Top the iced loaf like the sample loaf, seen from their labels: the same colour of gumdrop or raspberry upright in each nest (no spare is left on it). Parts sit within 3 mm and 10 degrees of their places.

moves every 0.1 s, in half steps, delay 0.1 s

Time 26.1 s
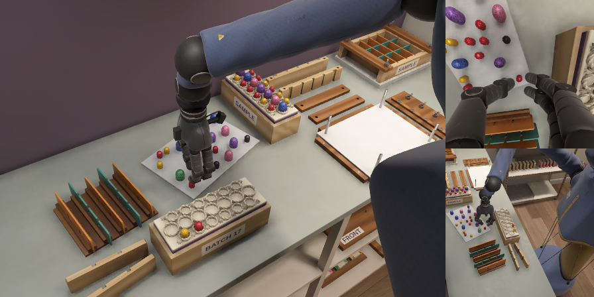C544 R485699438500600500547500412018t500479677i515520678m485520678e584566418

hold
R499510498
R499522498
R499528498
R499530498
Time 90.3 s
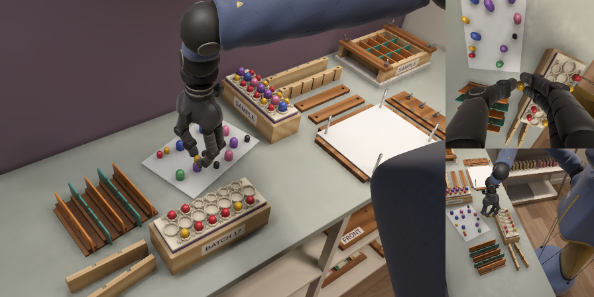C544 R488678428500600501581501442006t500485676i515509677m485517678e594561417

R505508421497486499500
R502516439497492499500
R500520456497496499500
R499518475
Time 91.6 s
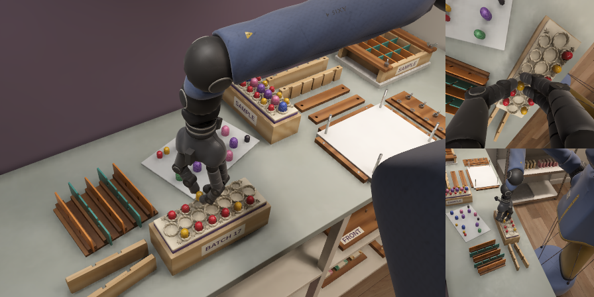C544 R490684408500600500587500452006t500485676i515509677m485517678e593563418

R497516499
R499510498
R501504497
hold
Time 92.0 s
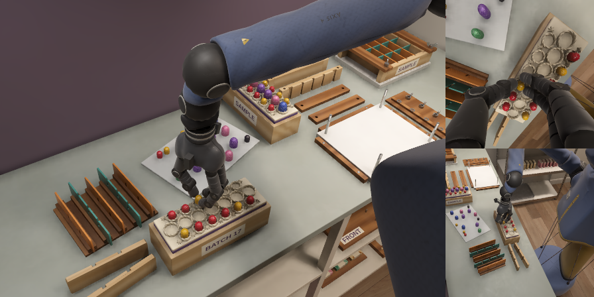C544 R489687409500600499587500452006t500485676i515509677m485517678e592565419

R498500497
hold
hold
hold
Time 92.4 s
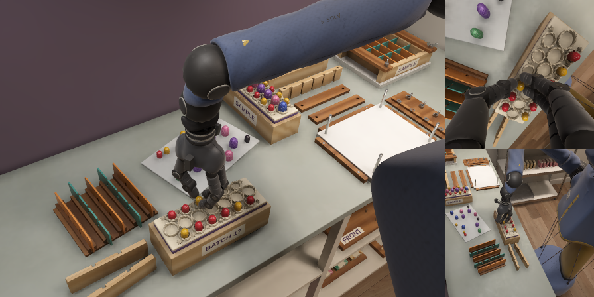C544 R489688408500600499587500452006t500485676i515509677m485517678e592565419

Rt500501500
Rm500499500
Rt500499500i500501500m500501500
Rt500498500i500503500m500502500
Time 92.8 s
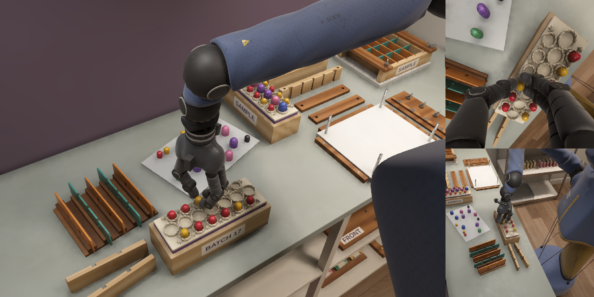C544 R489688408500600500587500452006t500484677i515509677m485518678e592565419

Rt500496500i500504500m500504500
Rt500496500i500505500m500504500
Ri500507501m500502500
Ri500506501m500499500
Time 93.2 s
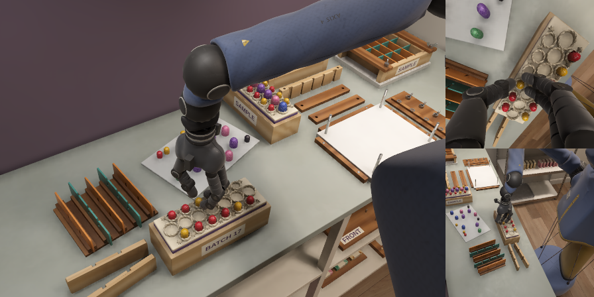C544 R489688408500600500587500452013t500481677i515513677m485521678e592565419

Rt500499500
Ri500503500
hold
hold
R499482498e502488492
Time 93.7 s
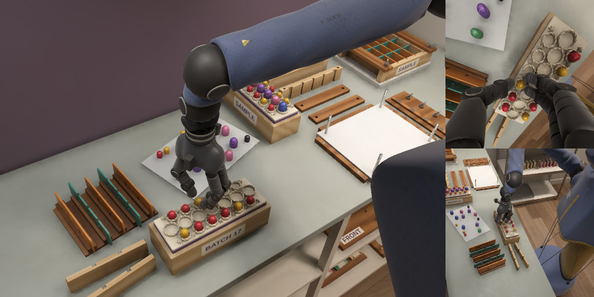C544 R489688408500600500587500452018t500479677i515519678m485520678e592565419

R497466502500502500500
R491456512500516500500
R483458526502532499500
R477470536502542499500
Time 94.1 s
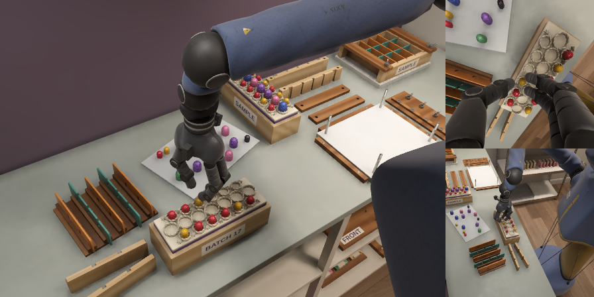C544 R488681411500600500583500444018t500479677i515520678m485520678e593562417

R472484539500548500500
R473494541500552500500e480506502
R475496540500552500500e475486489
R476496535502552499500e477492492
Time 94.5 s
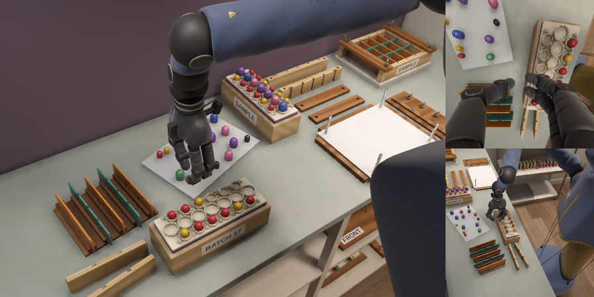C544 R483678420500600499557499418018t500479677i515520678m485520678e590562417

R478496534502552499500e479512503
R479498535503552501500e483522510
R479500535503552501500e479506500
R478500534500552500500e473494493
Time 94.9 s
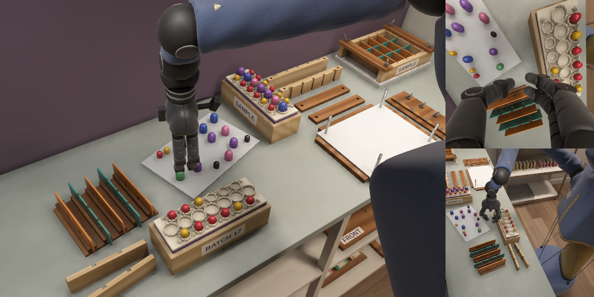C544 R478678429500600500519500402018t500479677i515520678m485520678e585563417

R479498531500550500500e473504497
R477498532502552499500
R480502533502552499500
R480504533501552502500e474508499
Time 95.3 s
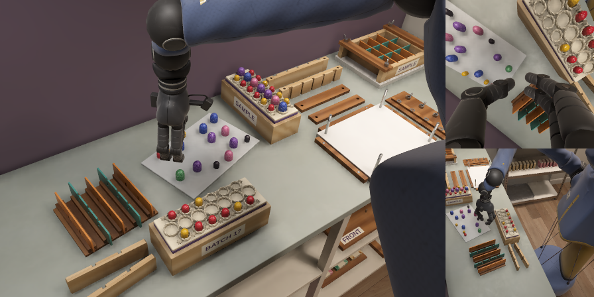C544 R473678436500600499480500402018t500479677i515520678m485520678e579564416

R480504533501552502500e473500493
R479504531502550499500e473516502
R480510533502550499500e475532512
R480512533502552499500e473528509
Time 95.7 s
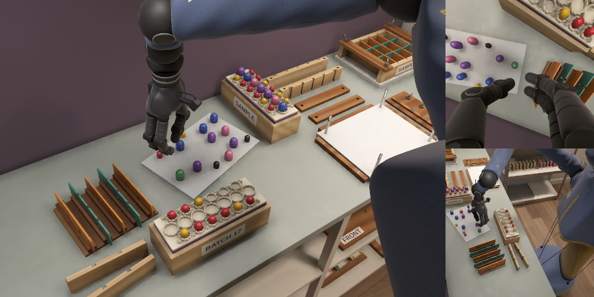C544 R469680444500600499443500418018t500479677i515520678m485520678e574566416

R480514533502552499500e468514497
R479516531503552501500e469518499
R478516529501552502500e472532507
R481522532500552500500
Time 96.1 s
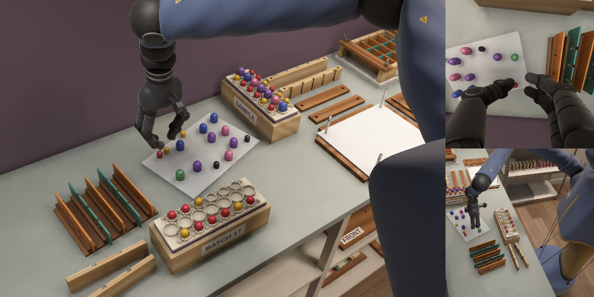C544 R465683452500600500415500447018t500479677i515520678m485520678e568570417

R480526533500550500500e467536507
R480534530502550499500e463528500
R482536529503550501500e468534505
R486540520503536501500e478544510
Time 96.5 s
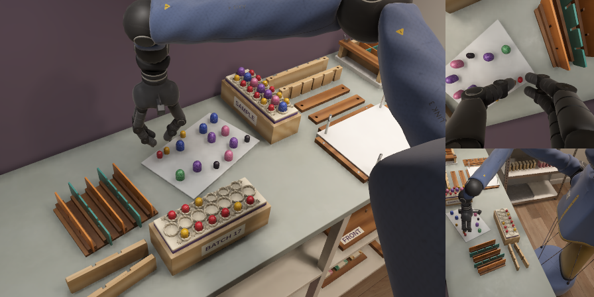C544 R461690459500600499401500484018t500479677i515520678m485520678e561576418

R492540514503520501500
R494530506500508500500
R498516501500502500500
R498506497
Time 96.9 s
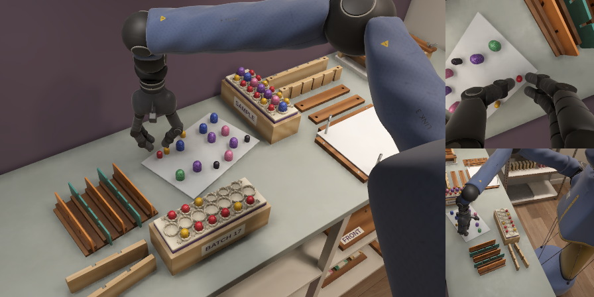C544 R459698463500600499400500498018t500479677i515520678m485520678e557584420

hold
hold
hold
hold
R500510500
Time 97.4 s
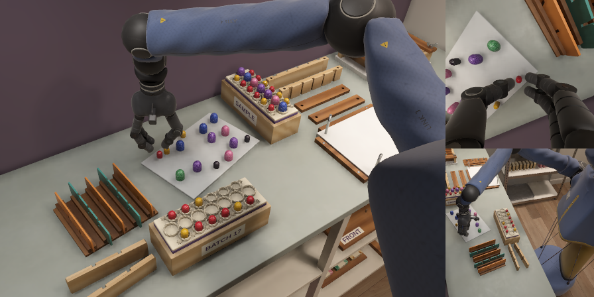C544 R459699462500600500400500498018t500479677i515520678m485520678e558585420

R502522499
R502530499
R499530498
R499526498
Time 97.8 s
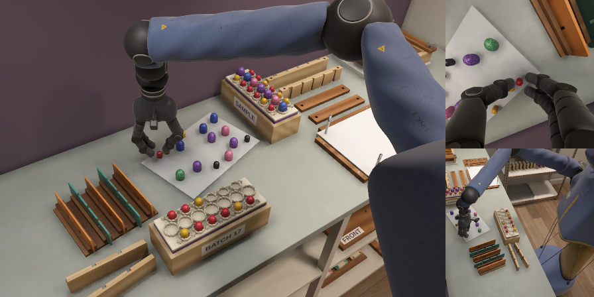C544 R459704463500600500400500498018t500479677i515520678m485520678e557588421

R501520497
R501512497
R499508498
hold
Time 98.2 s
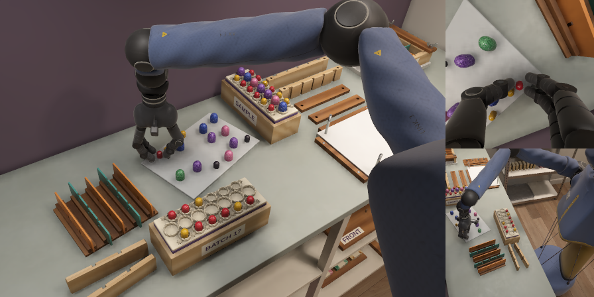C544 R459709463500600500400500498018t500479677i515520678m485520678e557591422

hold
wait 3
Rt500505500i500495500m500494500
R499496498
Rt500505500i500495500m500494500
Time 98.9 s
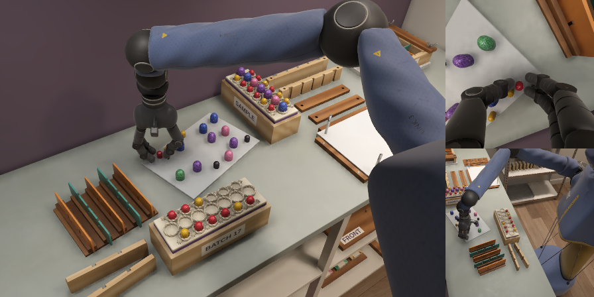C544 R459709463500600500400500498016t500480677i515519678m485519678e557591422

Rt500501500i500495500m500499500
Ri500495500
Ri500495500
Ri500495500m500499499
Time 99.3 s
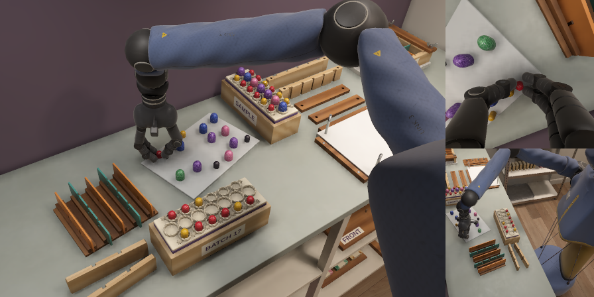C544 R459709463500600500400500498009t500483677i515512678m485516679e557591422

Rt500503499i500499500m500497499
Ri500500499m500496498
R501494497t500504499i500500499
R501488497m500496499
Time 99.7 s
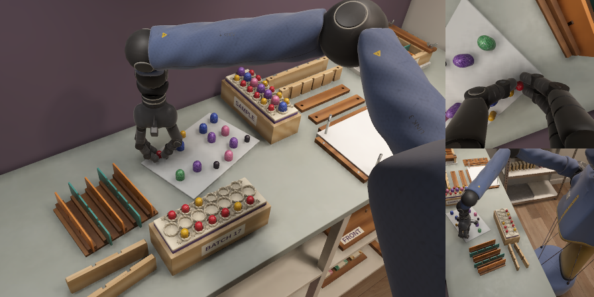C544 R459709463500600500400500498007t500483677i515509678m485516679e557591422

R499476498e494488494
R500464496500498500500
R502448492500488500500
R506438487500476500500
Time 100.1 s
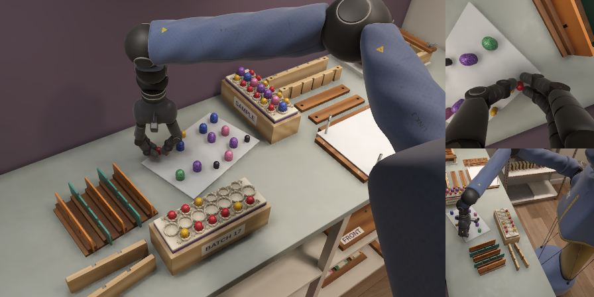C544 R459704463500600500400500497006t500484677i515509677m485516679e558588421

R512440481500462500500
R518448476500450500500e515448482
R519456473500448500500
R520462470500448500500
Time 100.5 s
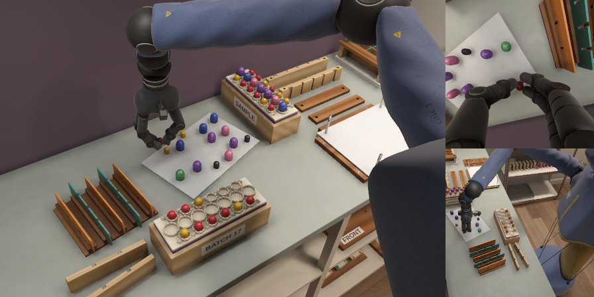C544 R462692459500600500405500470006t500484677i515509677m485516679e562576418

R521468469499446498500
R521470469499448498500
R520472467500448500500e519460485
R522474466500448500500e521460484
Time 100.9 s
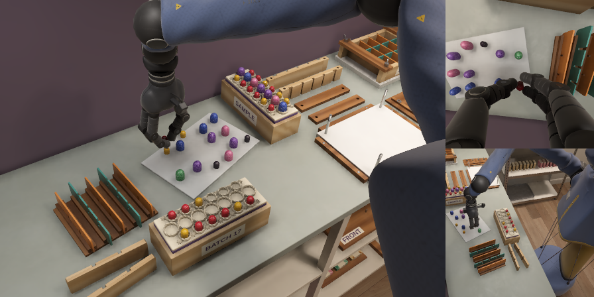C544 R467685453500600500424500435006t500484677i515509677m485516679e567566414

R522478466498448501500e519464485
R522482466497448499500
R522482466499448498500
R522486466500448500500
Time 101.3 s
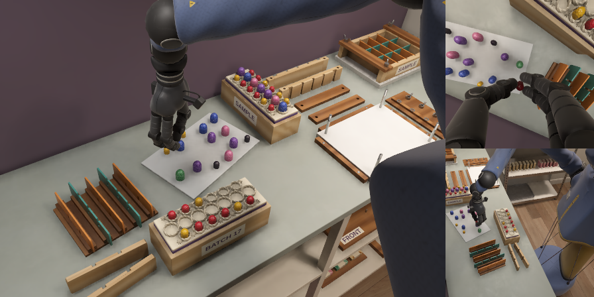C544 R471681447499600500452500412006t500484677i515509677m485516679e572556410

R524488465500446500500
R524490465500448500500
R524492465500448500500e514470480
R523494464500448500500
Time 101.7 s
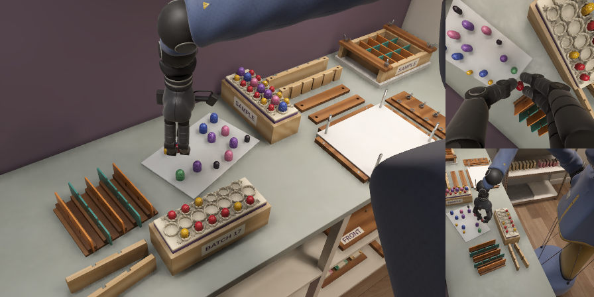C544 R477679440500600500491500400006t500484677i515509677m485516679e577549406

R522494462500448500500
R525496463499448498500
R526496464499448498500
R526498462500448500500e517474481
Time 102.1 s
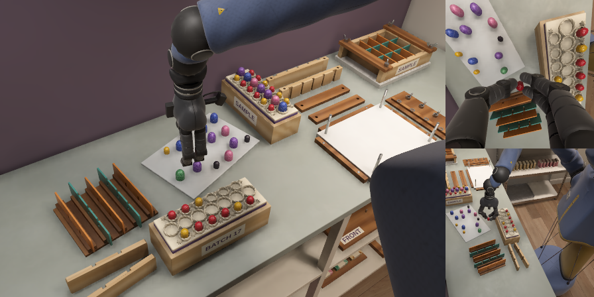C544 R483678431500600501536501407006t500484677i515509677m485516679e581542401

R527498459500448500500e516474479
R528498456500448500500e517476481
R530500455499448498500e518478483
R531504454499450498500e519482485
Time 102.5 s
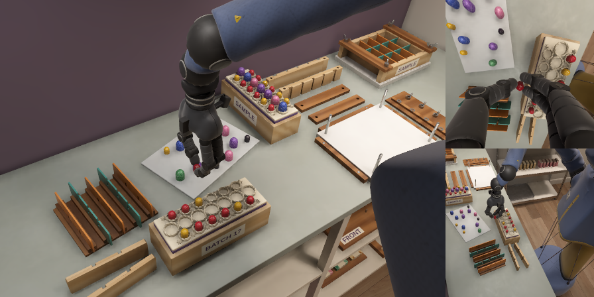C544 R489678424500600501566501425006t500484677i515509677m485516679e585536396

R527512459498464501500e517490493
R522520466498478501500
R513518479
R504516491499498498500
